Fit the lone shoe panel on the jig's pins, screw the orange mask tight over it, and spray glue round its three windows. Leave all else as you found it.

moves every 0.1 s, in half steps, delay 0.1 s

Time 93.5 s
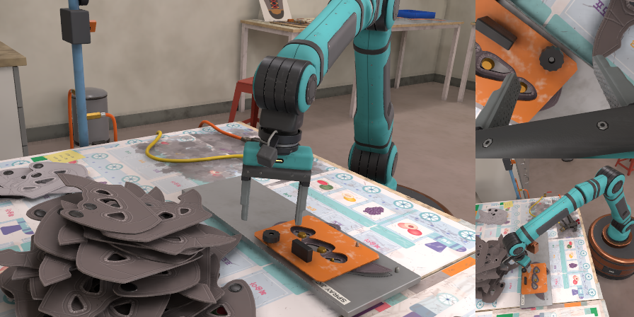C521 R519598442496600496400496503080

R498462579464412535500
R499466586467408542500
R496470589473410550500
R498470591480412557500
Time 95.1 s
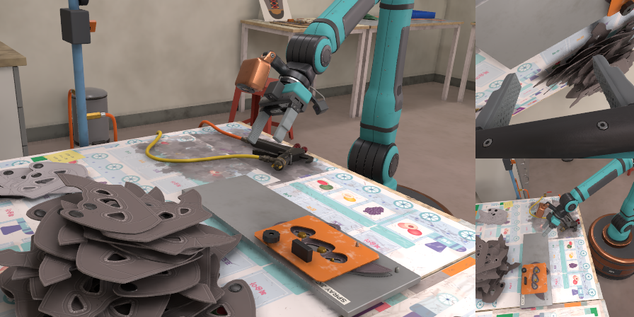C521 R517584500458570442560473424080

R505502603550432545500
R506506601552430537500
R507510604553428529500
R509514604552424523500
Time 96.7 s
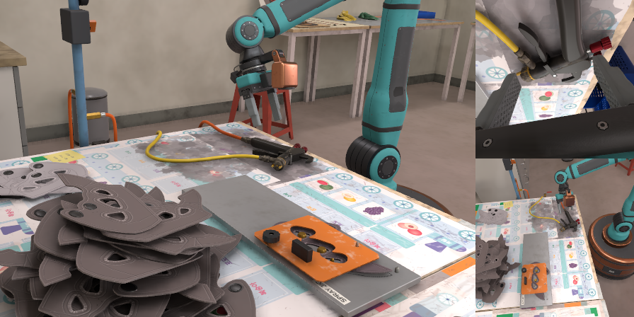C521 R524593562531591473562502579080

R503498505503496496500
hold
hold
hold
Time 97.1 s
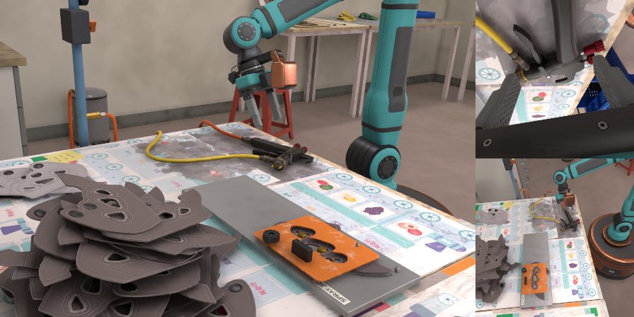C521 R524593563534591475560500580080

hold
hold
R502500500
R504500499
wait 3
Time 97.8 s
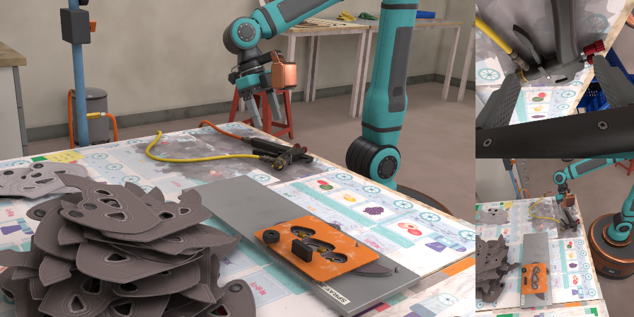C521 R524593563534591475560500580080

hold
R504508499
R511522496
R518542490500502500500
R524556484
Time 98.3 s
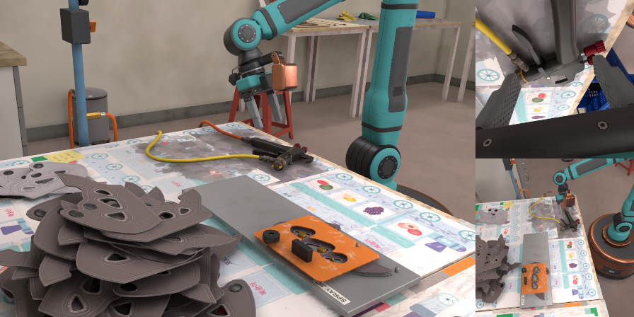C521 R525595563534591475560500580080

R526558485
R523552486
R519542488
R517536489
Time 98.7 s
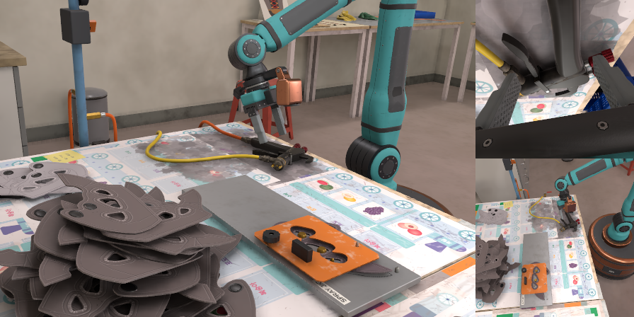C521 R528604560534591475560500580080

R515534489
R514534491
R514530493
R511526494
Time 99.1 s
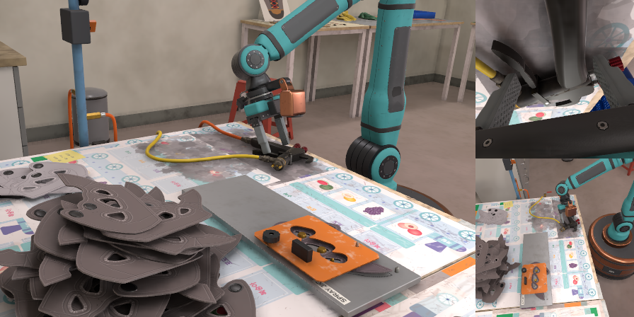C521 R530610558534591475560500580080

R509516496
hold
hold
hold
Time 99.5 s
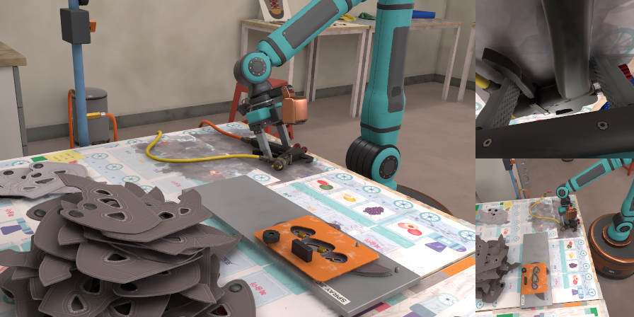C521 R532614558534591475560500580080

R502498500500500500487
hold
hold
hold
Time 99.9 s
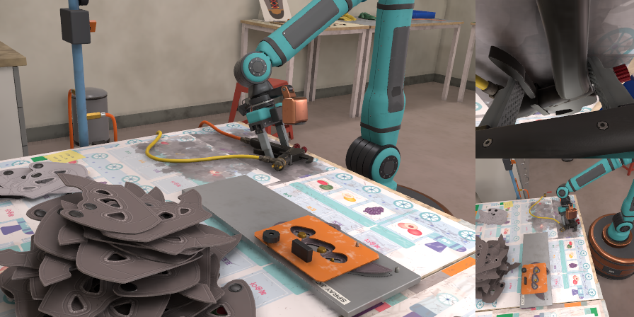C521 R532614558534591475560500580069

hold
hold
hold
hold
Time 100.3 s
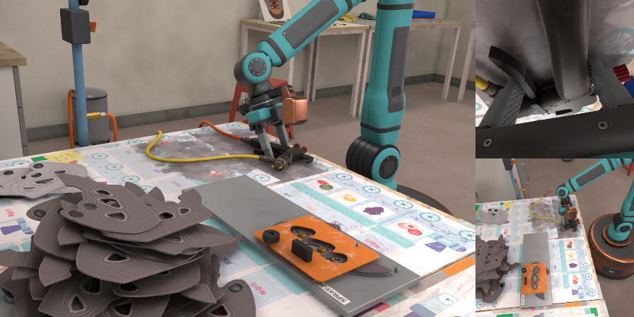C521 R532614558534591475560500580069

hold
hold
R502486498500500498500
R504472493503500496500
R507448475504504491500
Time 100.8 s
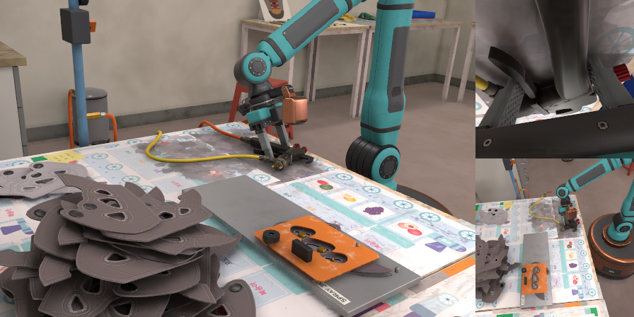C521 R532613557534590475560499580069

R509430455507508485500
R514424423506516481500
R515426399507524477500
R518430381507528477500
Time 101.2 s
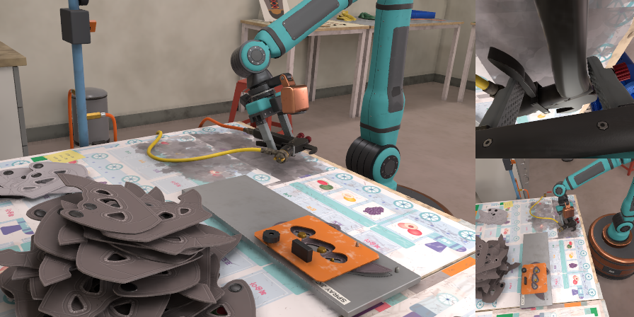C521 R533603549540588476565491576069

R518436375507530477500
R518440371505532476500
R518442371505532476500
R518442371507530477500
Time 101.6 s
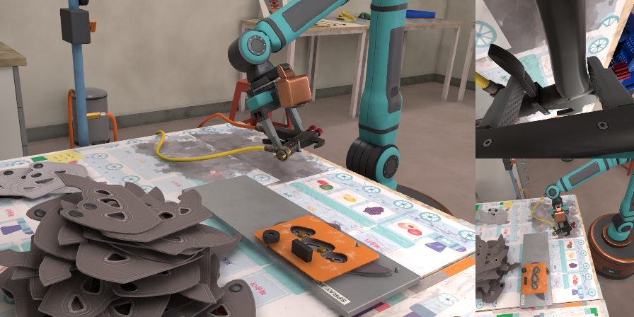C521 R536594529547584472575479563069

R519444369511530476500
R519446369515528475500
R519448369518528473500
R519450369522526474500
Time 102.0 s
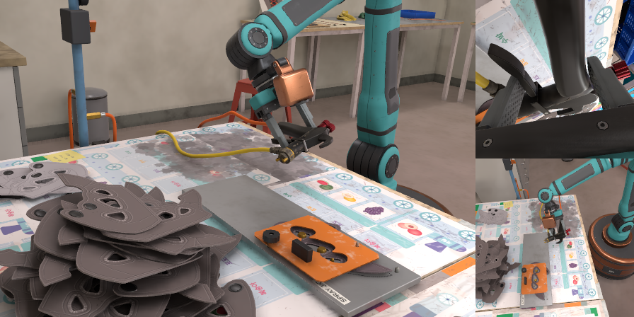C521 R539585508553580471580465548069

R520452371522526472500
R521452370522524472500
R521450370522524472500
R521450370522524472500
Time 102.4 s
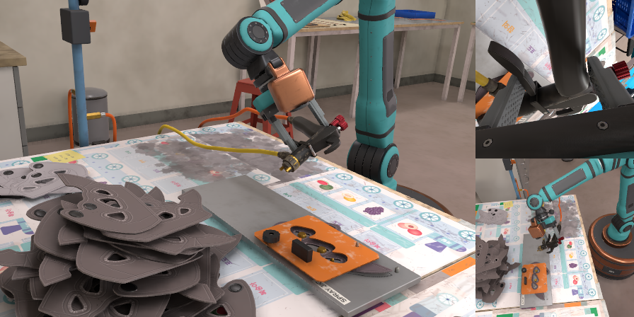C521 R542578487560575473580447530069

R520448373524524470500
R519446389526522464500
R519444410527518459500
R514438440528514453500
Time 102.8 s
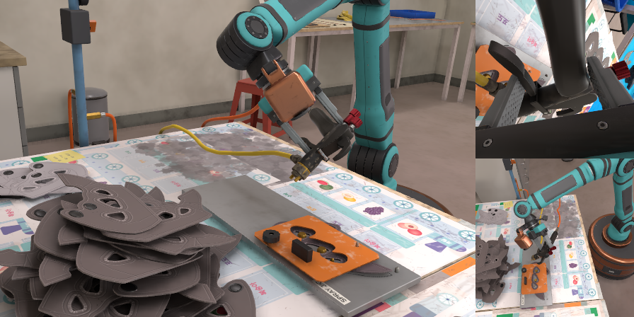C521 R545570467569568475572431511069

R513436466529510447500
R510434482530508445500
R508436489530506445500
R507444493524504452500
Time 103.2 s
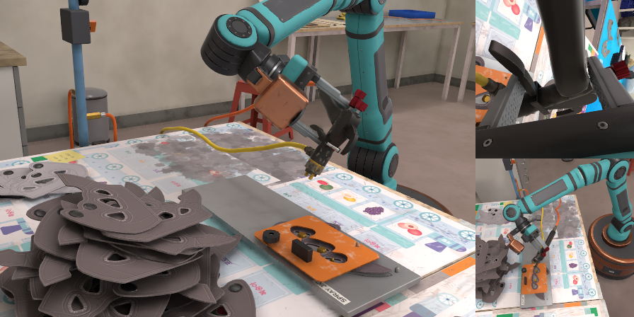C521 R547561460584550481550414493069

R505452495521504459500
R504468499
hold
R502492500501500494500
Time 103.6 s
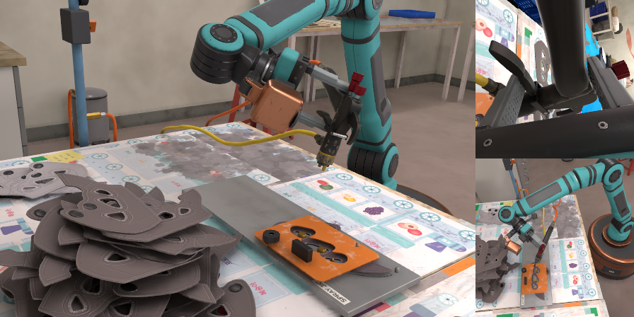C521 R547554459593534484531407482069

R502494502
hold
hold
R502494500
hold
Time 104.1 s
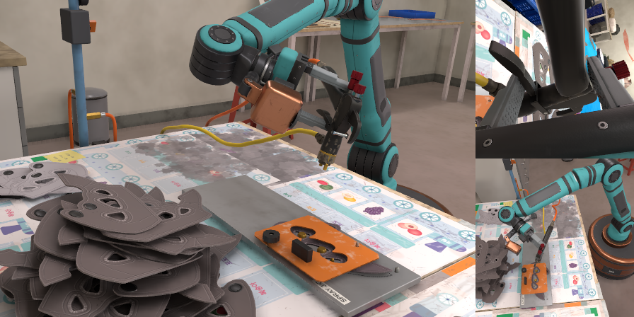C521 R547554460593533485530406482069

hold
R505494503
R511494506
R515494507
R515494507
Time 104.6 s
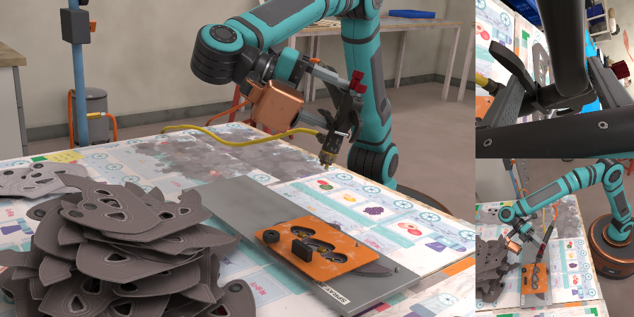C521 R548554460593533485530406482069

hold
R507496504
hold
R502496502500500500490
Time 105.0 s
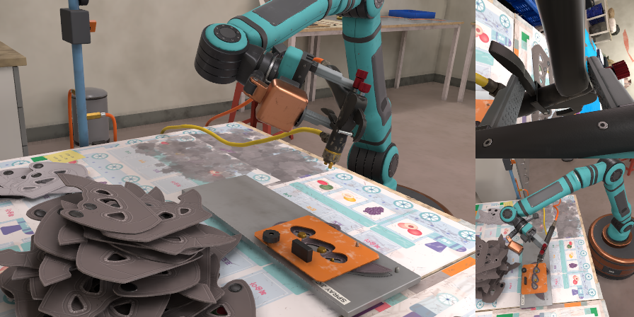C521 R550554461593533485530406482069

R502496502500500500490
R500496500500502498490
R502496500500502498490
R502496500500500498490
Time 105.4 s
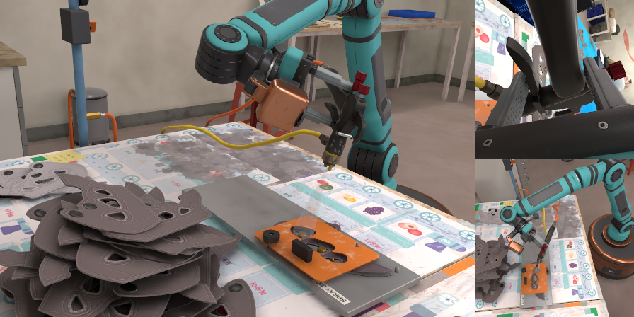C521 R550554461593533484530406482060

R502494502500500500490
R502496500
R503494496
R506496491
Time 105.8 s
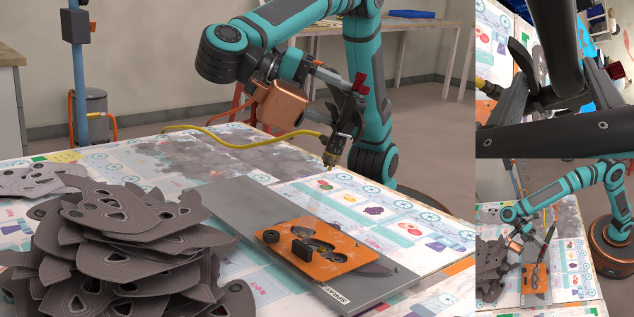C521 R550554461593533484530406482060

R507496487
R509496487
R509496494
R512494502
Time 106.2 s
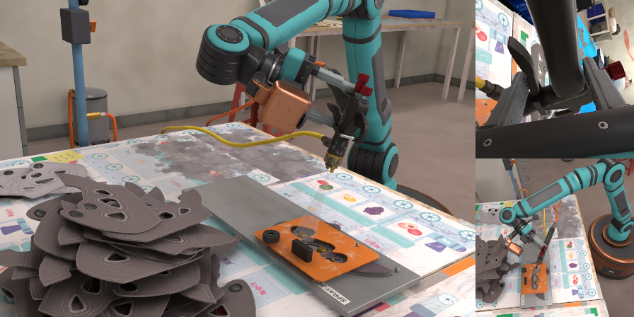C521 R551554459593533485530406482060

R513494509
R514494511
R512496511
R512496513
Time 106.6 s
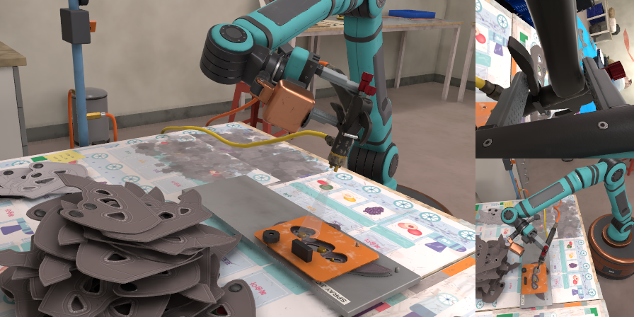C521 R552553460593533484530406482060

R507496514
R501496515
R495496513
R491494513
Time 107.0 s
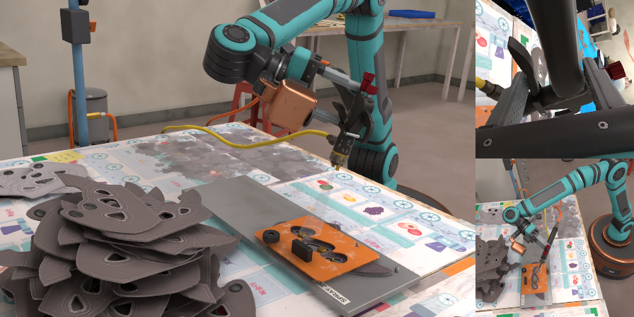C521 R553554462593533484530406482060

R488494510
R486494507
R486496507
R486496507
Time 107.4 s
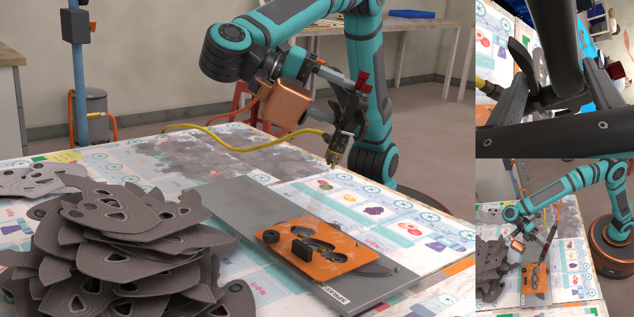C521 R551553463593533484530406482060

R486496507
R487496505
R487496503
R487496501
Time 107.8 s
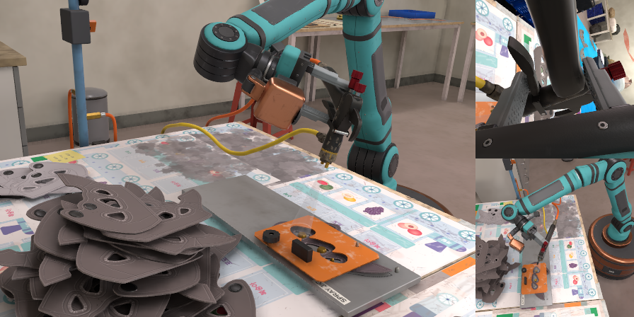C521 R549554464593533484530406482060

R491496496
R494496491
R499496487
R501496486
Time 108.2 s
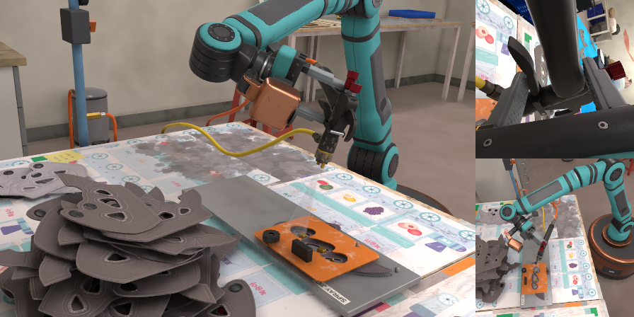C521 R547554463593533484530406482060

R503496486
R505496485
R507496485
R509494487
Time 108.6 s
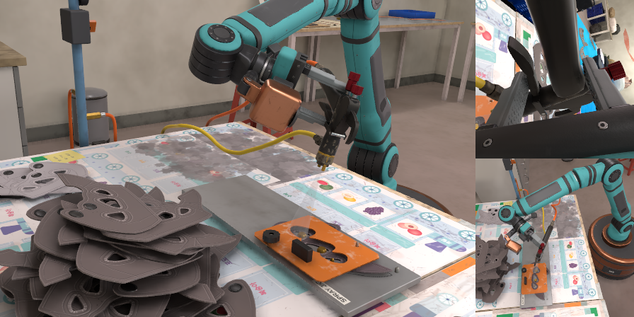C521 R547554460593533485530406482060

R509494487
R509494487
R509496486
R511496486
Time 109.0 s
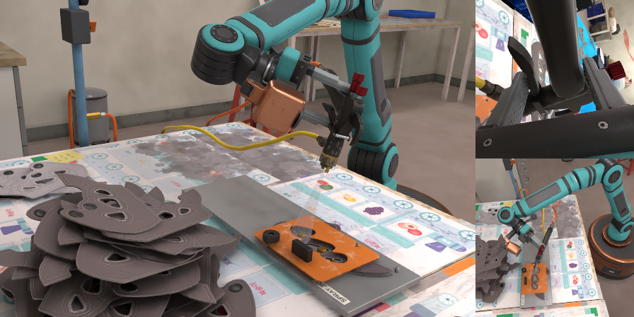C521 R548554458593533485530406482060

R511496484
R512496482
R510496480
R509496477
